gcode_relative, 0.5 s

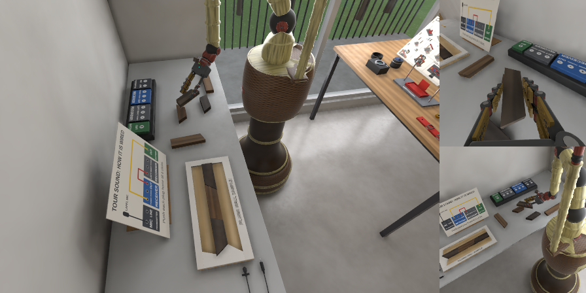R 526 31 121, 61 54 -59, 68 -74 3, 48. Base. Camera 528 1132 960, -11 -63 -77, -99 16 0

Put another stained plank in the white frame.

G91 G1 X0.3 Y122.2 Z0.1 A0.4 B0.3 C7.5 S38.6
